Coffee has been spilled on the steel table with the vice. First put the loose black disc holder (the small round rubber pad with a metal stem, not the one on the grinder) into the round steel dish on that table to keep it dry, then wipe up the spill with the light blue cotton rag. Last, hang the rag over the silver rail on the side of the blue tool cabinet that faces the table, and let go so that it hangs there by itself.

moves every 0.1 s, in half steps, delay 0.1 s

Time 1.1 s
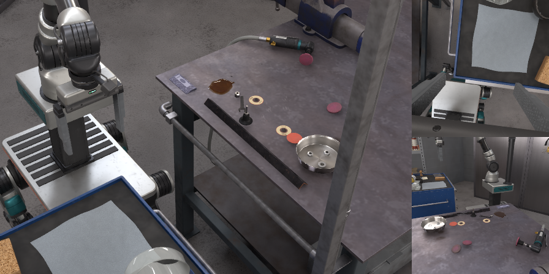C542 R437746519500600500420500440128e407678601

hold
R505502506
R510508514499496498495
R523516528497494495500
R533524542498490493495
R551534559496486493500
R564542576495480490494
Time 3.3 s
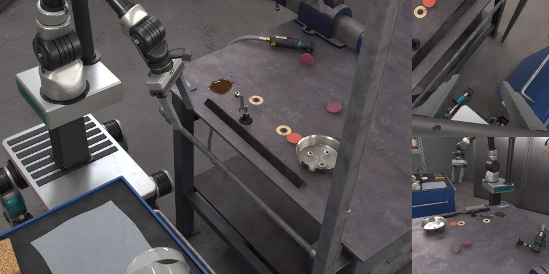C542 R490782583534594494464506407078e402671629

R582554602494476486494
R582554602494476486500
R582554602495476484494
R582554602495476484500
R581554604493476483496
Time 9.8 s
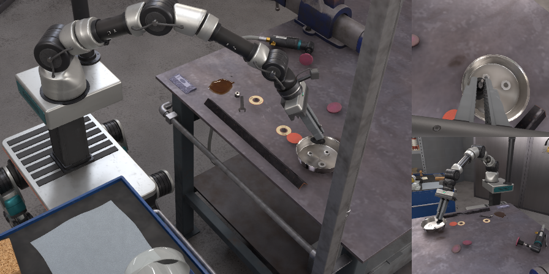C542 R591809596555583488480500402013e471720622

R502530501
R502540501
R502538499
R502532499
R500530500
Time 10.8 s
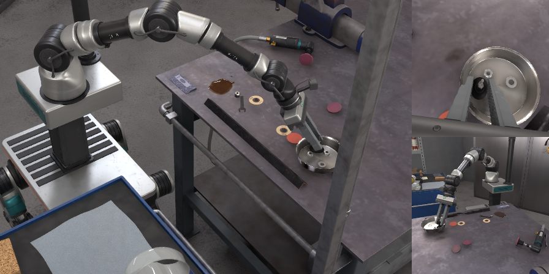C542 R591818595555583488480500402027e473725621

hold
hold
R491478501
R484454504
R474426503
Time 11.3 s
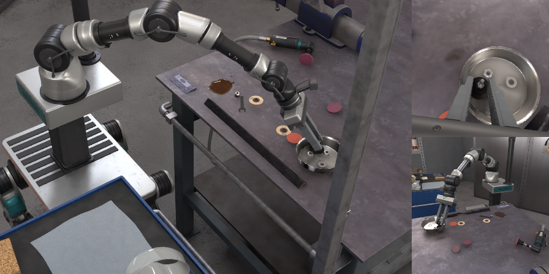C542 R591818595555583488480500402027e473725621

R464414502
R452414492
R440422477501502502503
R424440460504508507500
R411458443509516513500
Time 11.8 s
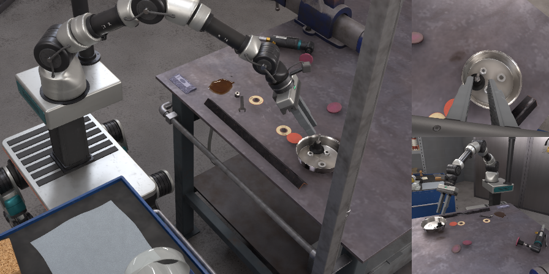C542 R583801595555583488480500402030e464709622

R398470431510520516500
R391478420510522516503
R385480417510520516500
R385482417510520516500
R385480417510520516500
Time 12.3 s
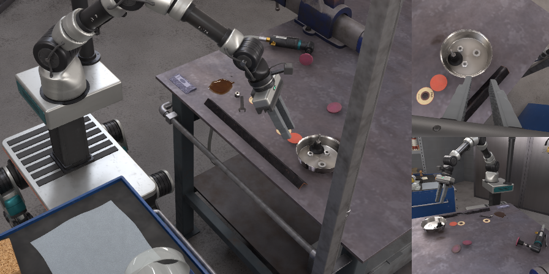C542 R564794582547588487468503405033e453697617

R385480417509520517504
R383480416509520517500e457472483
R383480416509520517500
R385482419510520516500
R385480417510520516504
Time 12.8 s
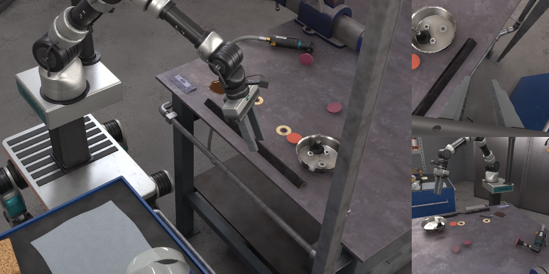C542 R537790563533594488453505412037e443690612

R383482418510520516500
R383480418510520516500
R385480419508520515500
R385480417508520515504
R385478417508520515500
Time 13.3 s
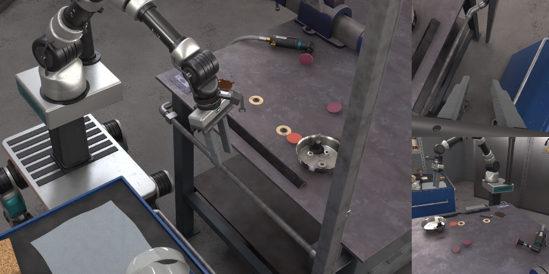C542 R513786546522597491440506420041e435687607

R385480419510520516500
R385480419510520516500
R385482419509520517505
R386486421511524518500
R389496424513526521500
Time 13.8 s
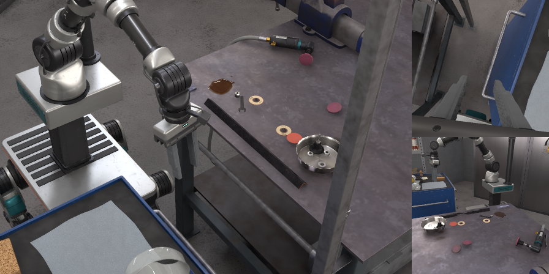C542 R491782530511599494430504429050e430688600

R396510429510520516500
R404520431
R410532433
R414542434
R419554437
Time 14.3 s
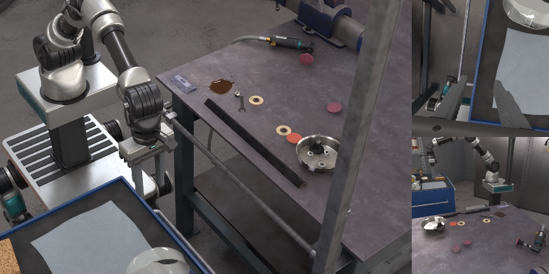C542 R467783513500600500421500439050e428693589

R424560441
R437556452
R453546463e496520474
R471528479
R486514490
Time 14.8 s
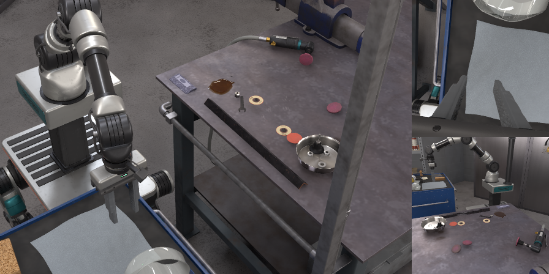C542 R452794502500600501420500439050e424697581

hold
hold
hold
R500522500
R500544500
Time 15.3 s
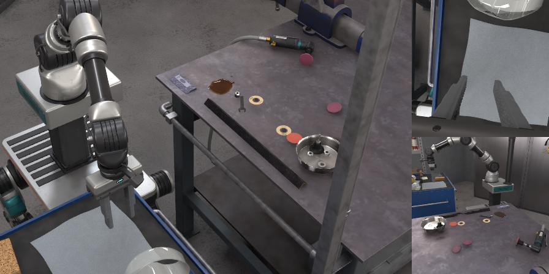C542 R450796500500600500421500439050e425698580

R500562500
R500564500
R500558500
R500548500
R500534500
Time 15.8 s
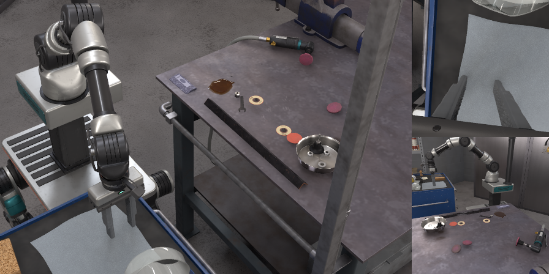C542 R450807500500600500421500439050e426701577

hold
R500506500
R500504500500500500490
R500506500500500500490
R500506500500500500490
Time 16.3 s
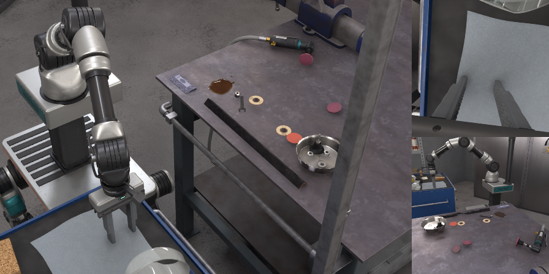C542 R450811500500600500421500439050e427703576

R500508500500500500490
R500508500500500500490
R500508500500500500490
R498508501499500502490
R498508501499500502490
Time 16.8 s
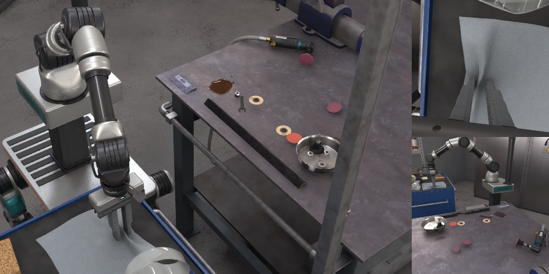C542 R450811500501600500421500439021e426703576

R498508501499500502491
R498508499502500501494
R498508499502500501495
hold
hold
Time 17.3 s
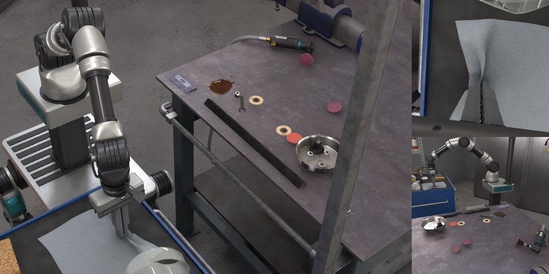C542 R450811500500600500421500439003e426703576

R499488502
R501464504
R502426507
R503394509
R503376511
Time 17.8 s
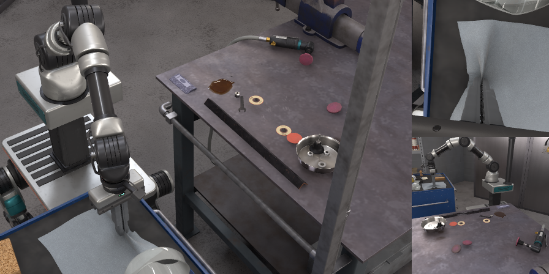C542 R450806501500600500421500439003e426701578

R504368514
R504364514
R505366518
R508372534
R515384553500498500500
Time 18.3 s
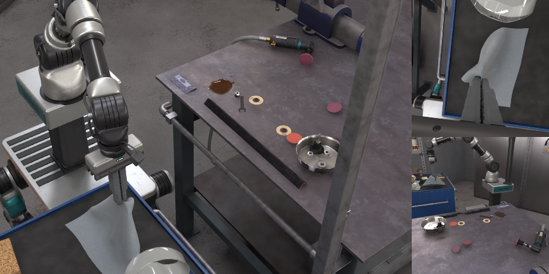C542 R451779503500600500421500439003e422693585

R523408574500490500500
R527436590500480500500
R532468606502470501500
R536488620502466501500
R538502629502466501500
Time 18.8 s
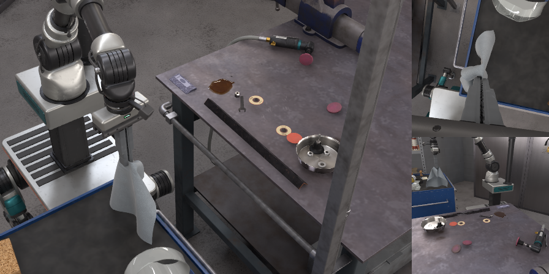C542 R456761519500600500427500432003e418683598

R539508631500468500500
R539510631500470500500
R539510631500470500500
R539510631502470501500
R539508631502468501500
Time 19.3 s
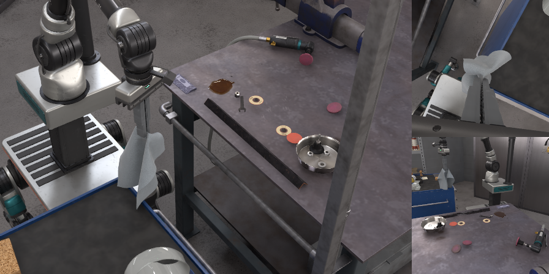C542 R464762546500600499445500417003e412675615

R541510632502468501500
R539510631502468501500
R539510631500470500500
R540508629500470500500
R539508631500470500500
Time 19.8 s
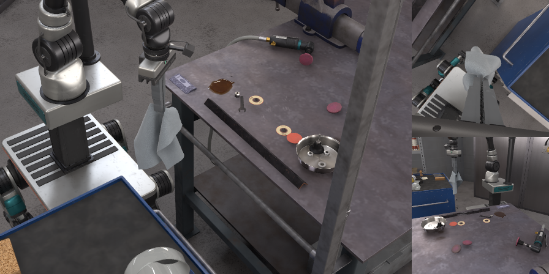C542 R473764574500600500465500406003e405671626

R539510631502470501500
R539510631502470501500
R539510631502470501500
R540510629502468501500
R539510631502468499500
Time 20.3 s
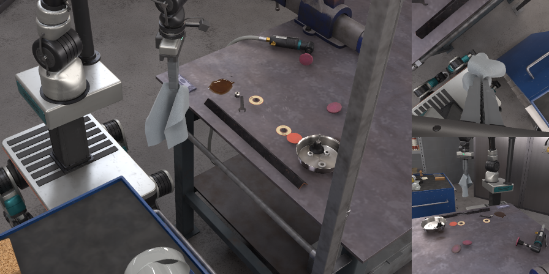C542 R481766601500600499487499401003e403670632

R539510631502468499500
R539510631501470498500
R539510631500470500500
R540510629500470500500
R539508631502470501500
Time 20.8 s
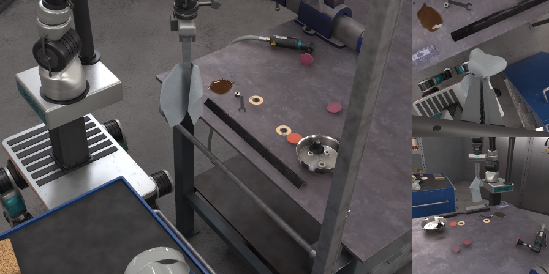C542 R490768629500600499510499400003e406671634

R541510632502470501500
R541510632502470499500
R540510629501470498500
R536508620501472498500e554518523
R530508606500474500500
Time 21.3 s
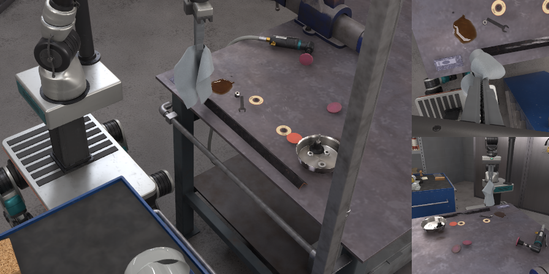C542 R498770657500600500531500405003e417673636

R523506576502482501500
R514504548502488501500
R510502528502494499500
R508500523501494498500
hold
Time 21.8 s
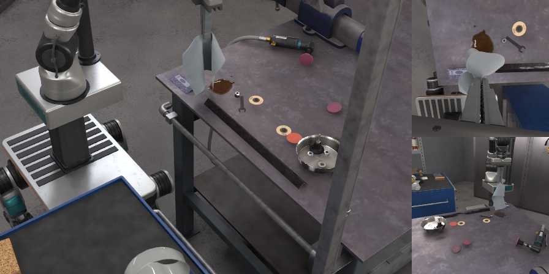C542 R503771672499600500543500410003e425676640

hold
R499500502
hold
hold
hold
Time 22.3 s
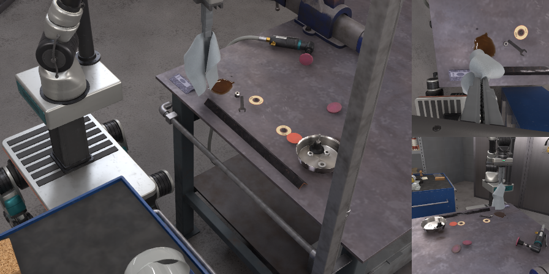C542 R503771674500600500545500411003e426677640

hold
hold
hold
hold
hold
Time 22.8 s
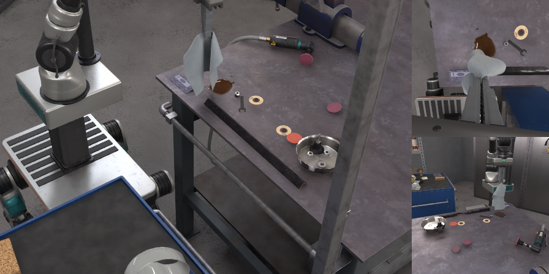C542 R503771674500600500545500411003e426677640

hold
hold
hold
hold
hold
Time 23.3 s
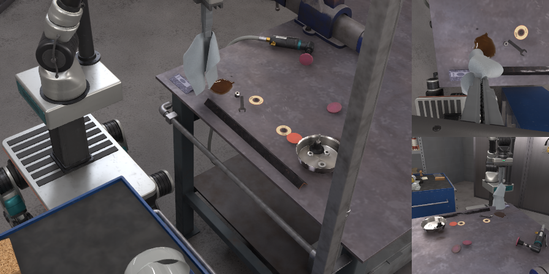C542 R503771674500600500545500411003e426677640

hold
hold
hold
hold
hold
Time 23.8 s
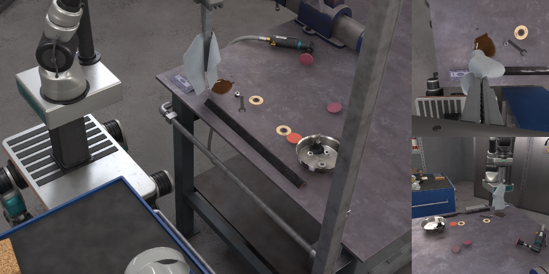C542 R503771674500600500545500411003e426677640

hold
hold
hold
R505522504
R510546507
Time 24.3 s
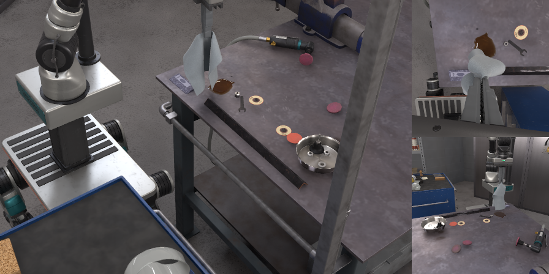C542 R503771674500600500545500411003e426677640

R515580511
R521602515
R522616517
R524620518
R522610517
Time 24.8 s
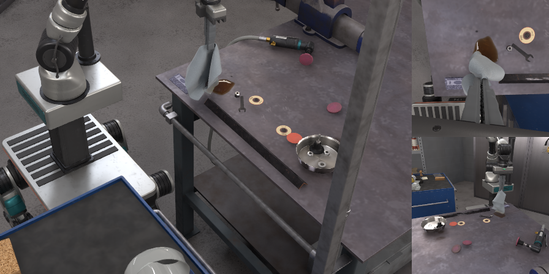C542 R507787677500600500545500411003e434681642

R520598517
R519586514
R519580512
R519578512
R519576514
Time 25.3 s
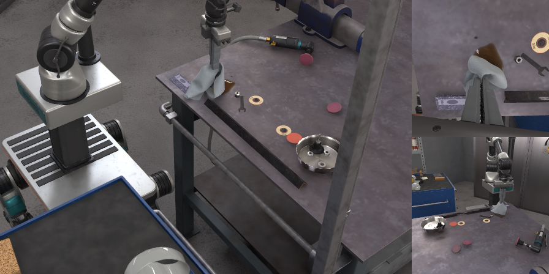C542 R511808680500600500545500411003e447689644

R519576514
R522574517
R530558524
R540540533
R549520538
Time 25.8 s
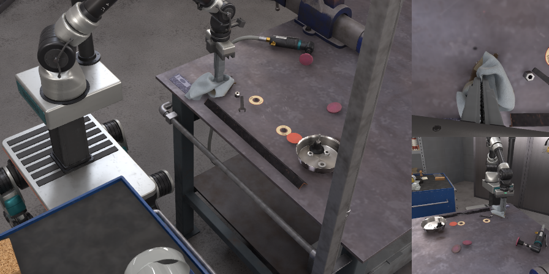C542 R515823683500600500545500411003e456698648

R552510541
R555506544
R555506544
R555506546
R551506545
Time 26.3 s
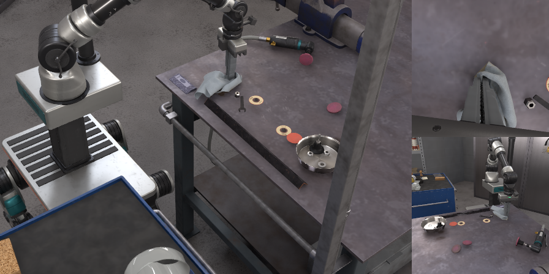C542 R526825692500600500545500411003e463708653

R541506552
R526506552
R494506532
R465506504
R447506473
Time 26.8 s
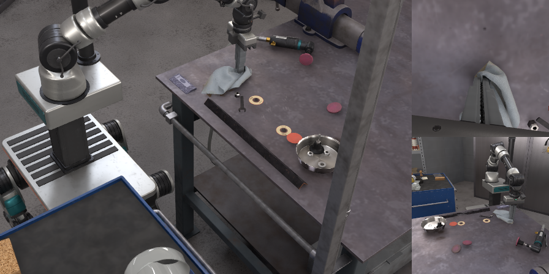C542 R534826701500600500545499411003e467716659

R443506455
R447506442
R448506438
R450506437
R453506435
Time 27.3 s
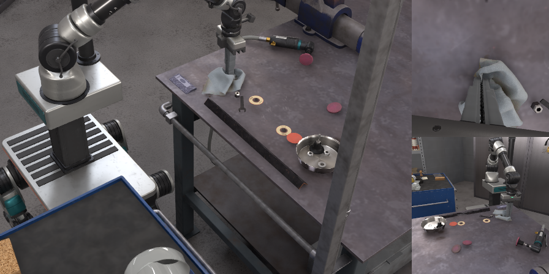C542 R524825694501600500545500411003e461706654

R457506437
R461506438
R465506437
R469506438
R479506439
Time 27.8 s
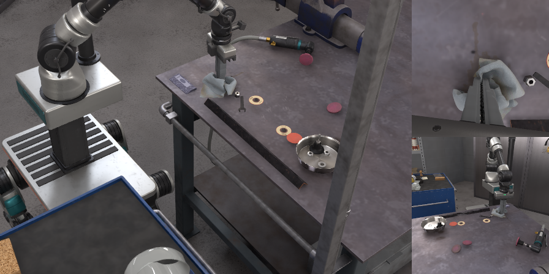C542 R516826683501600501545500411003e456698647

R490506445
R507506456
R521506473
R530506499
R530506524
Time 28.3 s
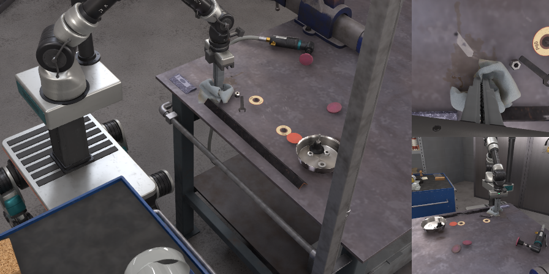C542 R515825672501600500545500411003e455697642

R529506542
R527506550
R528506552
R528506552
R534506554
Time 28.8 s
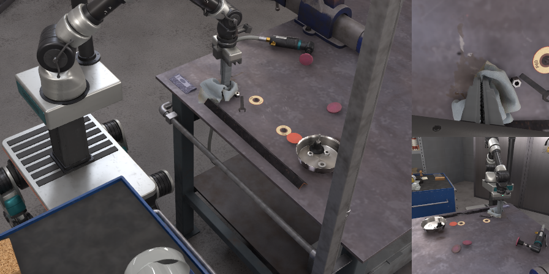C542 R521825678500600500545500411003e459701646

R537506555
R544506560
R548506561
R552506564
R554506563
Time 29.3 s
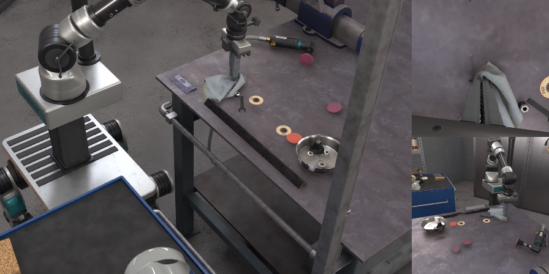C542 R529825691500600500545500411003e464709653

R554506563
R553506560
R546506556
R538506545
R524506530
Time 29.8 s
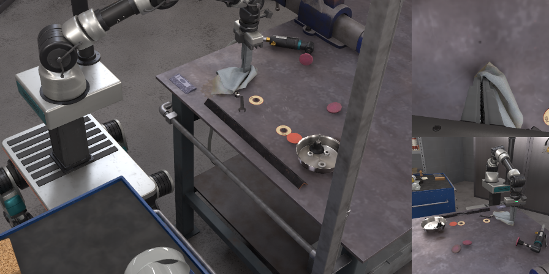C542 R540825703500600500545500411003e470723662

hold
R505506506
hold
hold
hold
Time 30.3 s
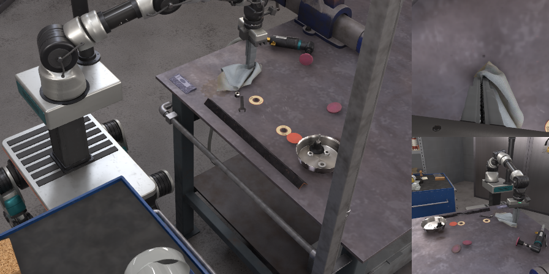C542 R544825707500600500545500411003e471729665

R501486498
R499460498
R498422493
R497390491
R497370491
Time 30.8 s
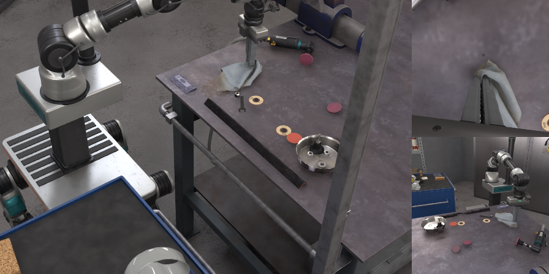C542 R544822707500600500545500411003e470726664

R495362490
R493360488
R491362481
R485370462499502502500
R476384440500504500500
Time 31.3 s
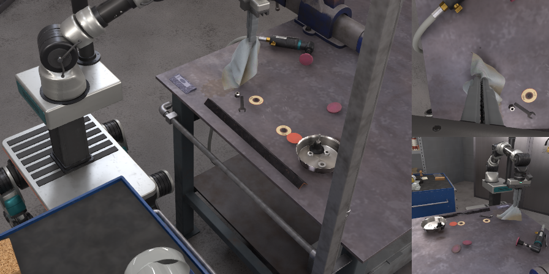C542 R543792704500600500545500411003e465715662

R464410412500508500500
R456438392500512500500
R450462378499514502500
R447476371499514502500
R448484369499514502500
